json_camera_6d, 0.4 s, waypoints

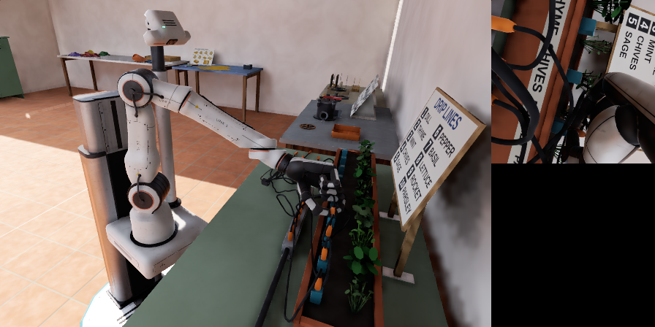R 250 146 824, 28 77 -57, 95 -13 29, 0, tips 24 54 155, 26 80 157, 9 65 89, -14 61 79, -31 60 72. Base. Camera 1420, 3 -90 -43
{"arm": {"position": [0.250, 0.146, 0.824], "rotation": [-0.149, 0.627, 0.765, 0.947, -0.131, 0.292], "gripper": 0.000, "thumb": [0.024, 0.054, 0.155], "index": [0.026, 0.080, 0.157], "middle": [0.009, 0.065, 0.089], "ring": [-0.014, 0.061, 0.079], "little": [-0.031, 0.060, 0.072]}, "base": [0.000, 0.000, 0.000]}

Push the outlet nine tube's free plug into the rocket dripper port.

{"arm": {"position": [0.249, 0.147, 0.825], "rotation": [-0.149, 0.626, 0.765, 0.948, -0.130, 0.291], "gripper": 0.000, "thumb": [0.024, 0.052, 0.155], "index": [0.026, 0.081, 0.157], "middle": [0.009, 0.065, 0.089], "ring": [-0.014, 0.061, 0.079], "little": [-0.031, 0.060, 0.072]}, "base": [0.000, 0.000, 0.000]}
